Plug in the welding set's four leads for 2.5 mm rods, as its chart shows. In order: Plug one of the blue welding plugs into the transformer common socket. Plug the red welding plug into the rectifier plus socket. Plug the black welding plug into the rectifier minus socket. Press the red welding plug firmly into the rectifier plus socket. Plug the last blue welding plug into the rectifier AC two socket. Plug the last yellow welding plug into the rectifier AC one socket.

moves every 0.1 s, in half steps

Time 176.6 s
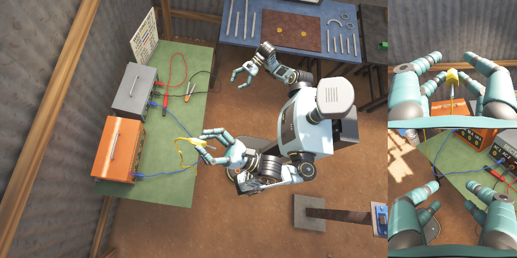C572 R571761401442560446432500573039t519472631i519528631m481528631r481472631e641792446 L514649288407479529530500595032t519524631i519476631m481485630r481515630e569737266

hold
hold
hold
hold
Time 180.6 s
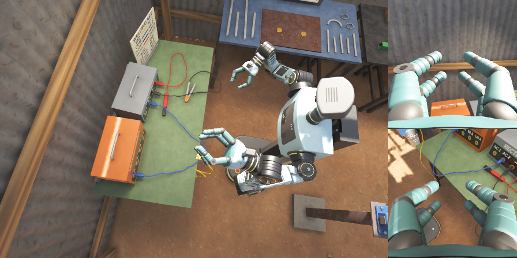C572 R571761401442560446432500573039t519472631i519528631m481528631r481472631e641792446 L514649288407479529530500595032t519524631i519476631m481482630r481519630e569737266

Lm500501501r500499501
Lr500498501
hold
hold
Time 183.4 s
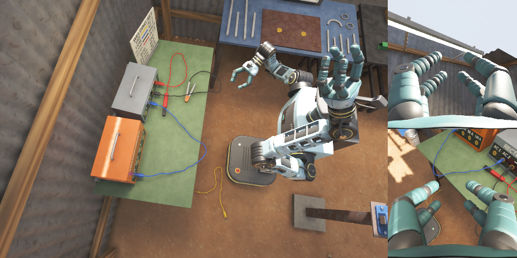C572 R571761401442560446432500573039t519472631i519528631m481528631r481472631e641792446 L583594325452423543566501575032t519524631i519476631m481483631r481517631e578706291

L511448550501510501500
L508460536500508500500
L504476520
hold
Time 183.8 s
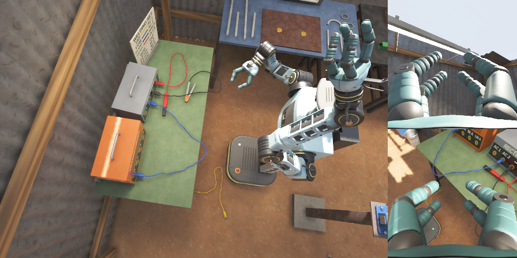C572 R571761401442560446432500573039t519472631i519528631m481528631r481472631e641792446 L584587332454424545569501572032t519524631i519476631m481483631r481517631e584700295

hold
hold
hold
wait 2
L503500494
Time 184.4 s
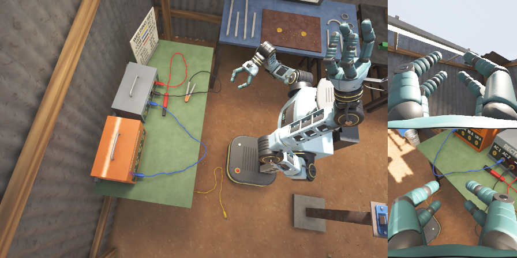C572 R571761401442560446432500573039t519472631i519528631m481528631r481472631e641792446 L584587332454423545569501572032t519524631i519476631m481483631r481517631e584700295

hold
hold
hold
hold
L486518485496496496500t500499500m500496500r500504500
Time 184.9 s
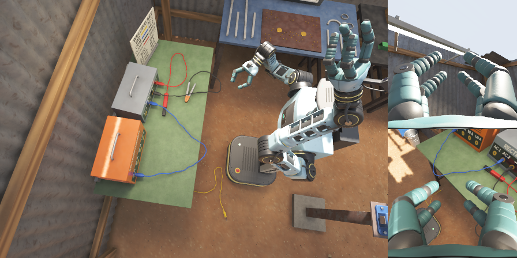C572 R571761401442560446432500573039t519472631i519528631m481528631r481472631e641792446 L584587331454423545569501572032t519524631i519476631m481483631r481517631e584700295

L469538472492492490500t500497500i500503500
L445560459489488485500r500504500
L432574450485484481500
L425584449483484480500i500501500e462548452
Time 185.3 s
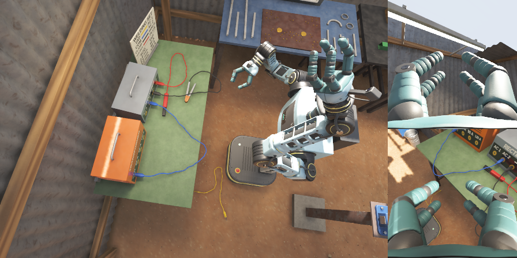C572 R571761401442560446432500573039t519472631i519528631m481528631r481472631e641792446 L577595327447429546565500576028t519522631i519478631m481479631r481521631e579706291

L425588449483484477500
L425588452483484477500
L425588452483484477500
L427590453486484477500
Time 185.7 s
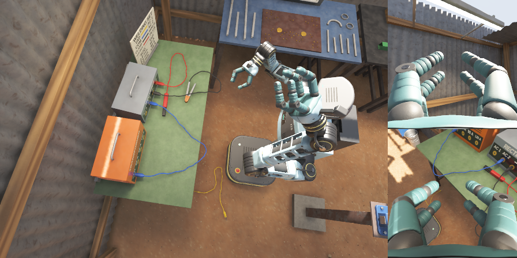C572 R571761401442560446432500573039t519472631i519528631m481528631r481472631e641792446 L561613317432443546556500583027t519521631i519479631m481479631r481521631e572716283

L427592456486484477500
L428592457487484475500
L430594458486486477500
L431596460489486477500
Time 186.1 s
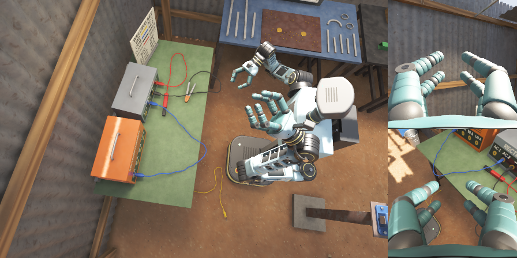C572 R571761401442560446432500573039t519472631i519528631m481528631r481472631e641792446 L547631310420458543548500588027t519521631i519479631m481479631r481521631e569726277

L431596460489488477500e492562461
L433598461489488477500
L434600462489488477500
L436602464490488478500
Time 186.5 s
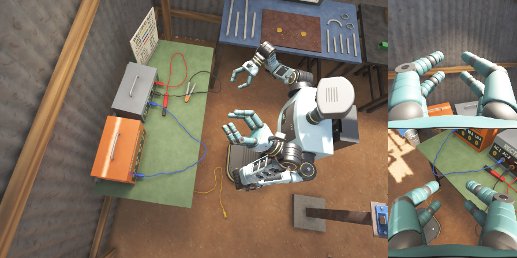C572 R571761401442560446432500573039t519472631i519528631m481528631r481472631e641792445 L535647304413470540542500591027t519521631i519479631m481479631r481521631e568739270

L437604465492488476500
L440604468492490476500
L445606469493490478500
L446610470492492479500
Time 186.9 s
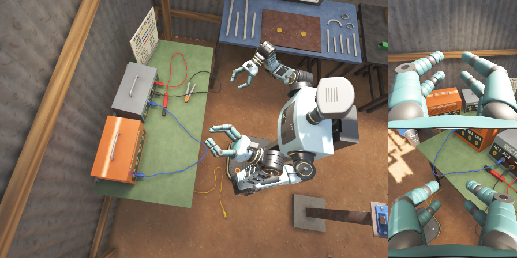C572 R571761401442560446432500573039t519472631i519528631m481528631r481472631e641792445 L522669297407486534535499594027t519521631i519479631m481479631r481521631e569751266

L449612470492492479500
L453612471493492478500
L456614474493492478500e527564476
L460616475493494478500e531564474
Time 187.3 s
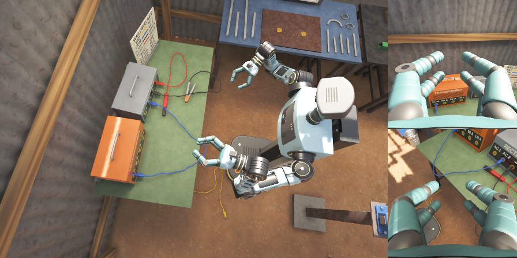C572 R571761401442560446432500573039t519472631i519528631m481528631r481472631e641792445 L512690292405500530530500595027t519521631i519479631m481479631r481521631e573764262

L465618476493494478500
L472620477493494478500
L476622479495494479500
L482624481495496479500
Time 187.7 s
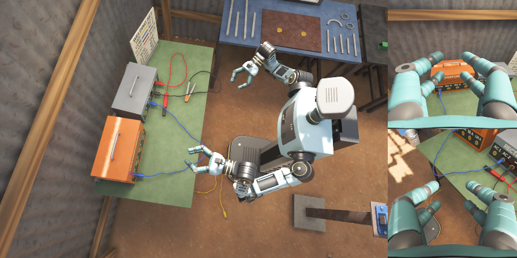C572 R571761401442560446432500573039t519472631i519528631m481528631r481472631e641792446 L506712288405514527527500596027t519521631i519479631m481479631r481521631e580777258

L489624482495496479500
L496624483495496479500
L505624483495496479500
L513624485495498479500e566554484
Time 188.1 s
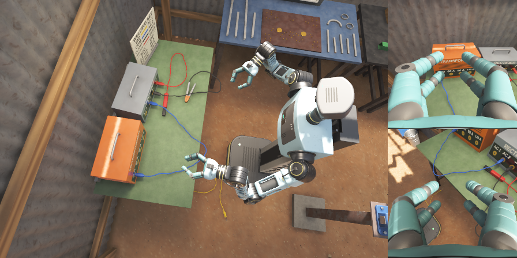C572 R571761401442560446432500573039t519472631i519528631m481528631r481472631e641792446 L505735285407527524525500597027t519521631i519479631m481479631r481521631e589788256

L520624486495498479500e571552483
L529624486496498480500e576550485
L536622487495498482500
L545620486495500482500
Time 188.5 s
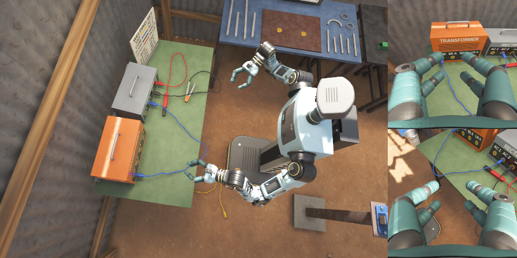C572 R571761401442560446432500573039t519472631i519528631m481528631r481472631e641792446 L508756282410537522524499597027t519521631i519479631m481479631r481521631e603798254

L549616487496500480500
L555614487496500480500
L559612488495500482500
L560612490495500482500
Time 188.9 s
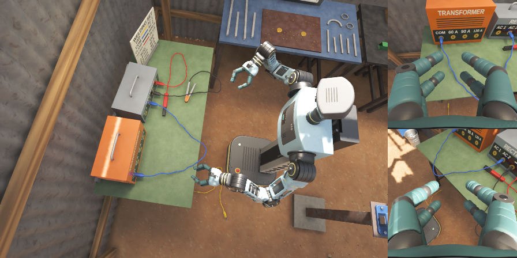C572 R571761401442560446432500573039t519472631i519528631m481528631r481472631e641792446 L519780280415548521524500597027t519521631i519479631m481479631r481521631e621804253

L562612488496500483500
L562612491496500483500e599506503
L560614490496500483500e595498502
L556614491496500483500e587494505
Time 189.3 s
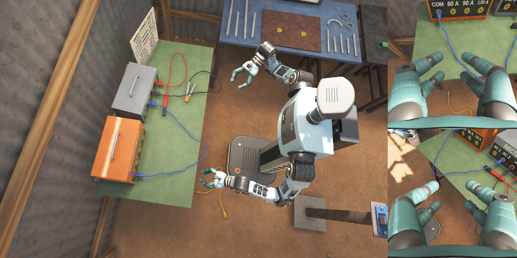C572 R571761401442560446432500573039t519472631i519528631m481528631r481472631e641792446 L528798278420556520524500597027t519521631i519479631m481479631r481521631e639806254

L551618492496500483500e576494509
L541620494498500485500e562492512
L531624493496500486500e547494513
L522626493497498489500e532496512
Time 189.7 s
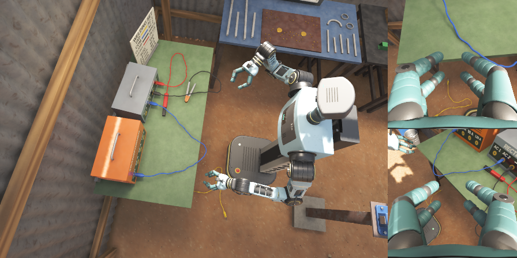C572 R571761401442560446432500573039t519472631i519528631m481528631r481472631e641792446 L537823277426565519524499597027t519521631i519479631m481479631r481521631e652805256

L515628492497500489500e518500510
L510626492498500490500e503504511
L504624493498500490500e493506510
L501610493498500493500
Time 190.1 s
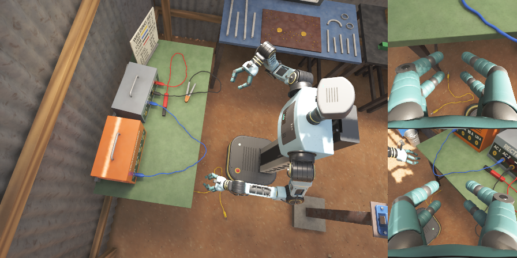C572 R571761401442560446432500573039t519472631i519528631m481528631r481472631e641792446 L539843275430569517524500597027t519521631i519479631m481479631r481521631e653805258

L498594493
L500570494498500496500
L500550494
L501526499
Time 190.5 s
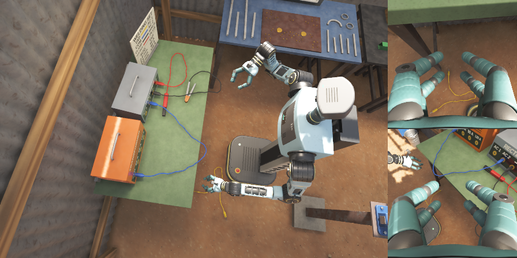C572 R571761401442560446432500573039t519472631i519528631m481528631r481472631e641792446 L538861274432572517524500597027t519521631i519479631m481479631r481521631e651806259

L500510500
hold
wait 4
L501498501
L500498503
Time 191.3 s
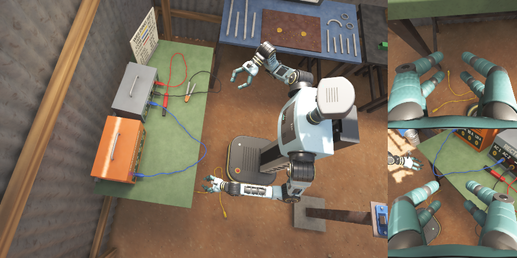C572 R571761401442560446432500573039t519472631i519528631m481528631r481472631e641792446 L538862274432572517524500597027t519521631i519479631m481479631r481521631e650807259

hold
hold
hold
L501500499
R503502500 L501502499
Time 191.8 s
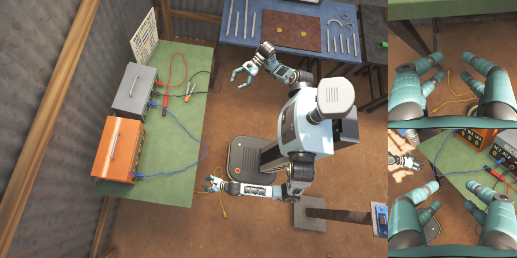C572 R571761401442560446432500573039t519472631i519528631m481528631r481472631e641792446 L538862275432572517524500597027t519521631i519479631m481479631r481521631e650807259

R503508500e500510500 L501508499e499508499
R501516499e500518500 L501516499e499518499
R501524499e499526501 L501524499e499526499
R501532499e499532501 L501530499e500534500
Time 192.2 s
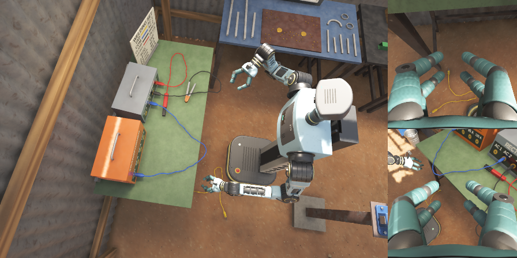C572 R571764401442560446432500573039t519472631i519528631m481528631r481472631e641795445 L538866275432572517524500597027t519521631i519479631m481479631r481521631e650809259

R503538500e500540500 L503538500e500540500
R503546500e501546499 L503546500e500546500
R503552500e505552497 L501552501e499548501
R503560500e508556494 L500560500e496550502
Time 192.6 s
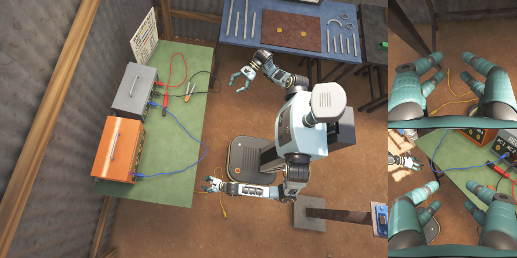C572 R571773401442560445432500573039t519472631i519528631m481528631r481472631e642803445 L538875275432572517524500597027t519521631i519479631m481479631r481521631e650817259

R503556500e507554495 L500558500e497550500
R503550500e501550499 L501552499e500550500
R501546499e499548501 L501544499e501548499
R501546499e499548501 L503544500e501548499
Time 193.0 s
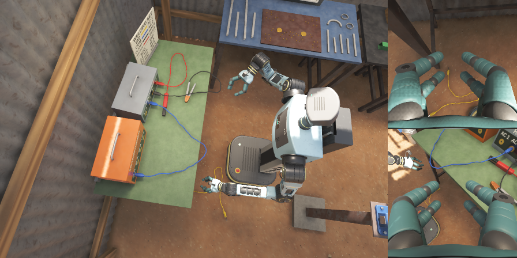C572 R571782401442560446432500573039t519472631i519528631m481528631r481472631e642813444 L538883275432572517524500597027t519521631i519479631m481479631r481521631e649826259

R501546499e499548501 L503546500e500548500
R503548500e500548500 L501548499e500550500
R503550500e500550500 L501550499e499550501
R503548500e500550500 L501548499e500550500
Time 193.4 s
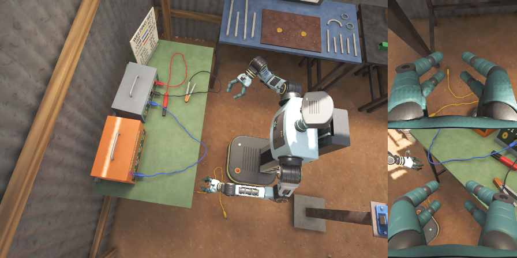C572 R571792401442560446432500573039t519472631i519528631m481528631r481472631e642822444 L538893275432572517524500597027t519521631i519479631m481479631r481521631e649835259

R503548500e500550500 L503550500e500550500
R501546499e499548501 L501548501e500550500
R501550499e501550499 L500550500e499550501
R501548499e501550499 L500548500e499548501
